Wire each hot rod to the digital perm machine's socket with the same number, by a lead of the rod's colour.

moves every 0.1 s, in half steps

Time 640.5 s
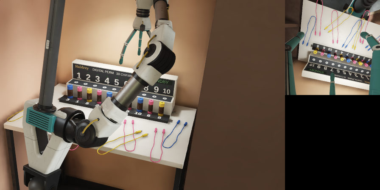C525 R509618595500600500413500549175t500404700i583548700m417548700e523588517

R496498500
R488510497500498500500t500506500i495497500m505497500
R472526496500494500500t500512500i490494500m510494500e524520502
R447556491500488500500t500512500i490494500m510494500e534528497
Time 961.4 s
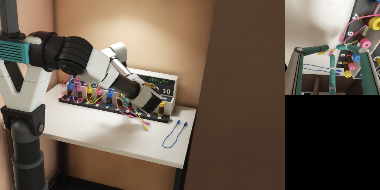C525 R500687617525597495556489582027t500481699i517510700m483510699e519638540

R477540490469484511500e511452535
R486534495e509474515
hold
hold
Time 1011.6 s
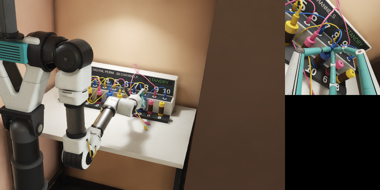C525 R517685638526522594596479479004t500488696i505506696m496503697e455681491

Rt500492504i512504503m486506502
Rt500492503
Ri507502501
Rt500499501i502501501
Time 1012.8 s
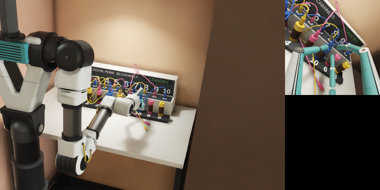C525 R514681625527527592595478479027t500480699i517510699m483510700e451680481

R487488445437518505500e496506546
R493496459417526507500e508512613
R499502464407528508500e526506665
R505508466401530510500e531492699
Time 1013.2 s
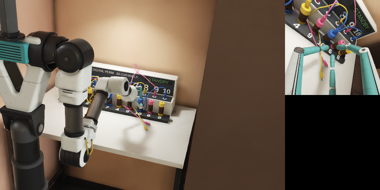C525 R514684616536565567593471478027t500480699i517510699m483510700e451681494

R513516467395514511500
R525528470388492514500e583454702
R538528473396474519500e531438703
R540528479416468523500e459424697
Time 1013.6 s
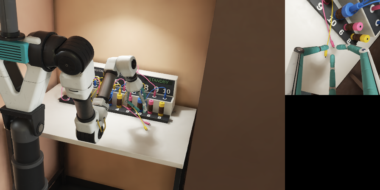C525 R519691608529594518596471499027t500480699i517510699m483510700e460676527

R525526486436468525500e422416680
R515528489446470523500e439414647
R517532491450470524500e478420619
R523550492450470526500e516430592
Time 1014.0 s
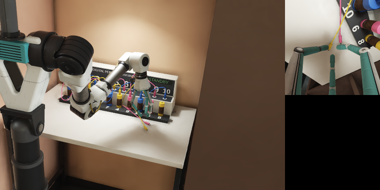C525 R522696605514599491597489523027t500480699i517510699m483510700e450662554

R525562492456472526500e539444566
R519560492468480517500e533464541
R510546495485490509500e517482517
R500526496
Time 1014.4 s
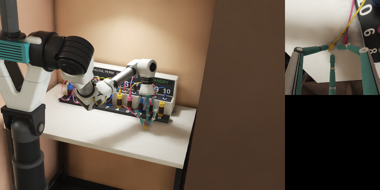C525 R525706603505596474594504534027t500480699i517510699m483510700e454655562

hold
hold
hold
R498498498502500500500
R499500494512498503500
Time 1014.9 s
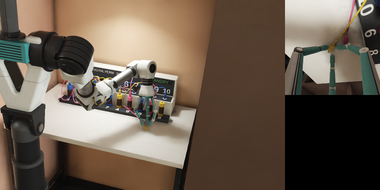C525 R524707603505597475594504534027t500480699i517510699m483510700e454655562

R499506490521498508500
R499514488523498508500
R501522490519500508500
R501522494512500503500
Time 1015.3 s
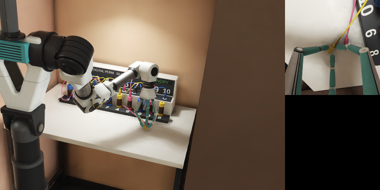C525 R524709602501599486594504535027t500480699i517510699m483510700e452657560

R498518498t500503500i498499500m503498500
Rt500505500i496498500m505497500
Rt500505500
R498500498t500505500i496498500m505497500
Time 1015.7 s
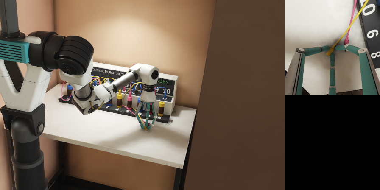C525 R524712602501599488593503535019t500485699i514508699m487508700e452658559

Rt500505500i497498500m505497500
R498498498t500499500i497498501m500500499
Ri497498500m499500499
Ri496498500
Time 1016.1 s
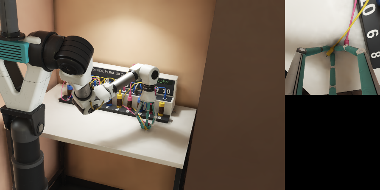C525 R524712602501599488593503535016t500484700i511506700m488508699e452658559

Ri495497500
Rt500501500i500499500
Rt500506498i496497498m505497498
hold
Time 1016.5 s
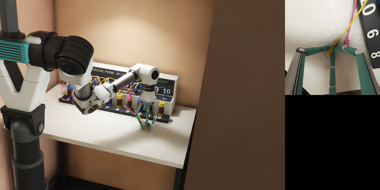C525 R524712602501599488593503535014t500485700i509505699m488507699e452658559

hold
Ri497496499m502497500
hold
Rm501497500
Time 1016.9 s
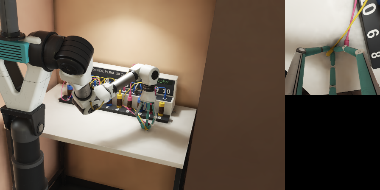C525 R524712602501599488593503535011t500486699i508506699m490507699e452658559

hold
hold
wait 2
R498502500496500500500
R496506500492500497500t500504499i498495498
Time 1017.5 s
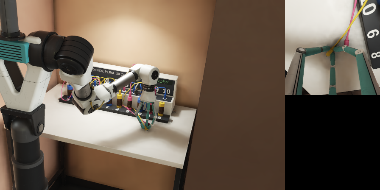C525 R525712602501599487593504535011t500486699i508505699m490507699e452658559

R496514500486498495500
R496520500481498492500
R496524498481500492500
R498526496482500494500i500496500
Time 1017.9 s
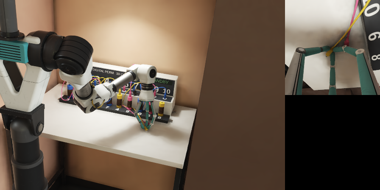C525 R524712602505598479593503536010t500485699i506505697m490506699e453657560

R499526494i498498500m503498498
hold
hold
hold
hold
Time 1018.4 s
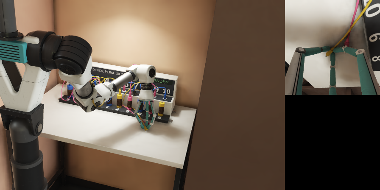C525 R524713602506597475593504535009t500486698i505505697m491507698e455656561

Rt500511497i491492497m510493496
Rt500520493i479486491m522486490
Rt500529488i469480483m532480482
R501522492
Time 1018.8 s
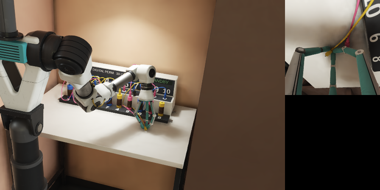C525 R524713602505597475593504535005t500487697i503505696m495506697e455656561

R503514492
R503504492
R503484492
R501466494
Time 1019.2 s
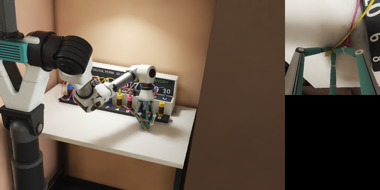C525 R524713602505597475593504535005t500488697i503505696m495506697e454656561

R498456496
R494458497t500523492i476482487m524483487
R494472497
hold
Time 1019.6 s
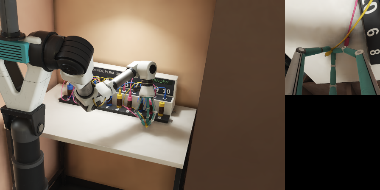C525 R525707602506597475593504536005t500487698i503505697m495506697e454655561

Rt500524491
hold
hold
R498508500
R498516500
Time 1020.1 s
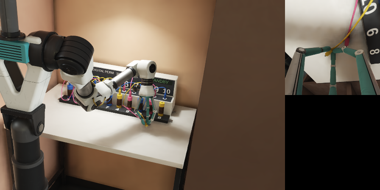C525 R525706602506597475593504536005t500487698i503505697m495506697e454655562

R498526498
R498526498t500518493i481486490m519488491
R498518498t500506498i494495497m506496497
Rt500499500i501500500m499500500
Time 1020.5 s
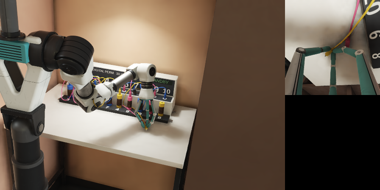C525 R525711602506597474593504535006t500487698i503506697m494506697e454656561

Rt500499500i501500500m499500500
Rt500499500i501501500m499501500
Rt500499500i501501500m498501500
Rt500494500i507503500m494503500
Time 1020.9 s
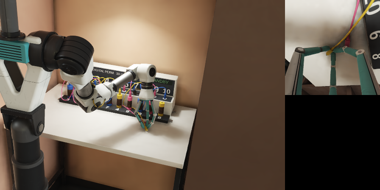C525 R525711602506597475593504535011t500484698i505507697m492507697e454656560

Rt500487500i516507501m487506501
Rt500488501i517507502m486506502
Rt500494501m489504502
Ri506502501
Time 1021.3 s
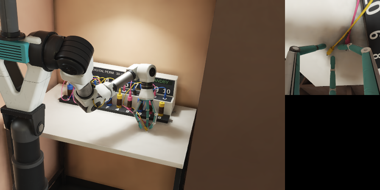C525 R525711602506597475593504535040t500471699i520513698m478514699e454656560

Ri506502501
Rt500499500i506502501
Ri507502502
Ri507502502
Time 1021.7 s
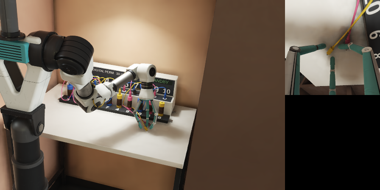C525 R525711602506597475593504535043t500471699i522514698m476514700e454656561

Ri507502502m499500500
R496498500i507502502
R496490500i508502502
R496478500
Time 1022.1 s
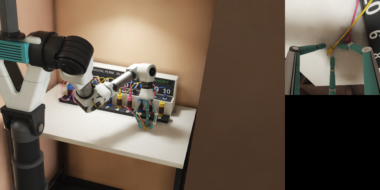C525 R525711602506597475593504535045t500471699i524514699m475514700e454656561

R498468500
R498466498t500502500i498499500m503499500
R498474498t500508500i489495499m505498500
Rt500504500i488495499
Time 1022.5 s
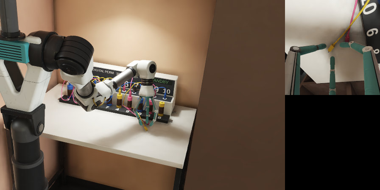C525 R525706602506597475593504535042t500474699i526514700m478513700e454655562

Rt500504500i493497499m504497500
Rt500502500i496498499m503498499
Rt500512497i486492495m515491495
Rt500502500i499499500m501499500
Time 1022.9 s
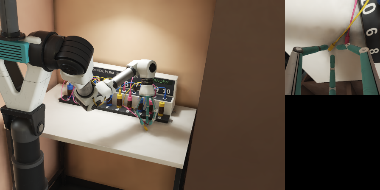C525 R525706602506597475593504535023t500481698i515508698m485509698e454655562

Rt500508498i489494497m511494497
Rt500496502i506504503m494504503
Rm495503502
hold
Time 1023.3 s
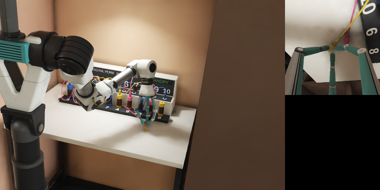C525 R525706602506597475593504535022t500482699i514508699m486509699e454655562

hold
hold
Rt500498500i502501500m498501500
Rt500494500i505503500m495503500
hold
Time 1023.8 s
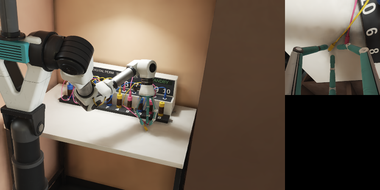C525 R525706602506597475593504535031t500478700i519511700m481511700e454655562

hold
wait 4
Rt500503500i497498500m503498500
Rt500505500i496497500m504497500
Rt500501500i498499500m501499500
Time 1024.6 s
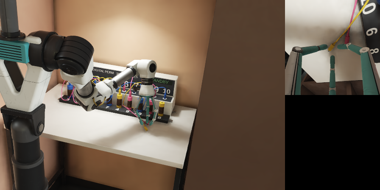C525 R525706602506597475593504535032t500477700i519511700m481511700e454655562

Rt500508498i489494497m511494497
Rt500502500i499500500m502499500
Rt500508498i490494497m509495497
Rt500498501i504502501m496502501
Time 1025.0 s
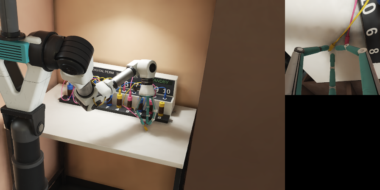C525 R525706602506597475593504535019t500483699i513508699m487508698e454655562

Ri504502501m496502501
hold
hold
hold
R498504496500502500500
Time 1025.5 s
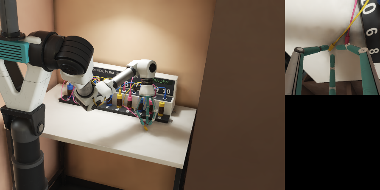C525 R525706602506597475593504535026t500481699i517510700m483510699e454655562

R501512494500504500500
R501524492500506500500
R501532492500508498500
R499538494
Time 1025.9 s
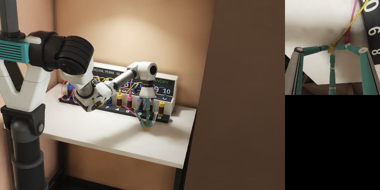C525 R525709601505597474594504533026t500481699i517510700m483510699e454656561

R498540496
R498532498
R496530496t500503500i501500502m502499500
Rt500505500i502500503m504498500
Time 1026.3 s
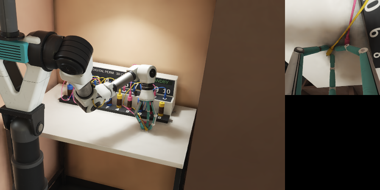C525 R525712601506597475595502531022t500481699i511508696m483510699e454656560

R499526494t500504500i502500503
Ri503500503m504498500
Rt500503501i503500503m504498500
Rt500503501m504498500
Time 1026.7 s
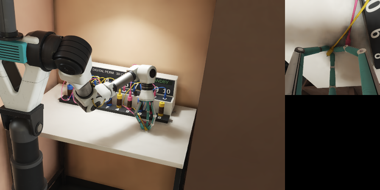C525 R525713601505597475595503531014t500483699i508506696m488507699e455656561

Rt500498501i507502503m504497500
Rt500499501i505501503m501499500
Rt500510497i492494498m513492494
Rt500522492i479487491m526485486
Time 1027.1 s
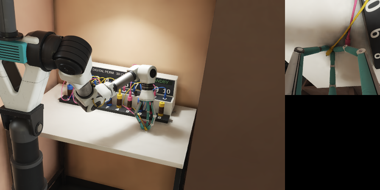C525 R525713601505597475595504531013t500482699i508505696m491506699e455656561

Rt500530488i471482484m533480480
R503522494m530481483
hold
Rt500527490
hold
R504512494
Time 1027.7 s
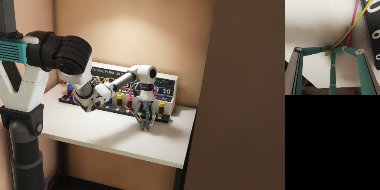C525 R524713601504597474595504531005t500485697i504504695m496504697e455656561

R504502494
R504482496
R502464496
R498454496
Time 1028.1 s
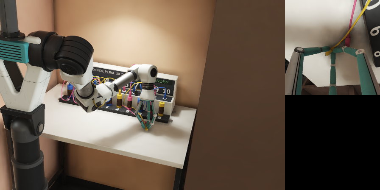C525 R526710601505597474595504531005t500486697i504505695m496505697e455656561

R494456497t500519494i482487491m521485488
R494472497t500517495i483488492m519486490
hold
Rt500518494
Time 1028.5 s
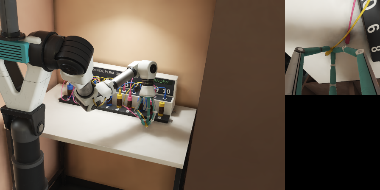C525 R525706600505597474595503531005t500485697i505505696m496505697e454655562

hold
hold
R498476498512498501500
R499450494528496502500
R497404488554492503500e460500501
